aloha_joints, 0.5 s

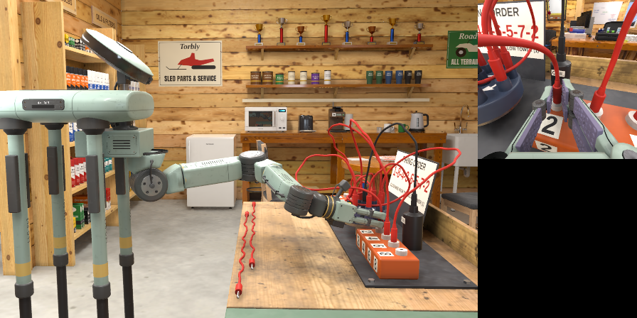R joints -23 97 98 99 -21 -87 82, 923 -168 101, 93 24 -27, 25 -97 0, 15. Torso joints 557. Base. Camera 563 -1467 432, -3 99 -12, 100 3 0
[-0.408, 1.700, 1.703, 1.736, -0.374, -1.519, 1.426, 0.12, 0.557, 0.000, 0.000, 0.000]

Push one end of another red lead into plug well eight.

[-0.407, 1.700, 1.703, 1.733, -0.374, -1.517, 1.428, 0.25, 0.558, 0.000, 0.000, 0.000]
